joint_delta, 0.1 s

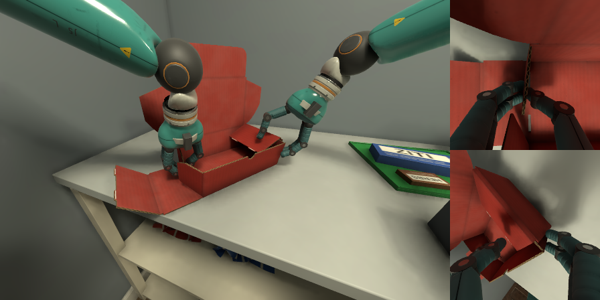R joints 90 54 -96 77 -52 45 -56, 568 -131 895, 12 51 -85, -17 -83 -53, 62, tips 0 -39 146, 12 41 147, -12 39 147. L joints 96 38 -101 92 -106 67 20, 518 106 848, 28 16 -95, 50 -87 0, 0, tips 0 6 144, 12 -7 145, -12 -8 146. Torso joints 483. Base. Head 0 28. Camera 198 0 1067, 88 0 -47, 0 -100 0

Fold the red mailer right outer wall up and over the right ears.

R501499500498500501500501t500499500i500499500m500501500 L501499500498500500500501t500471480i500524488m500526484
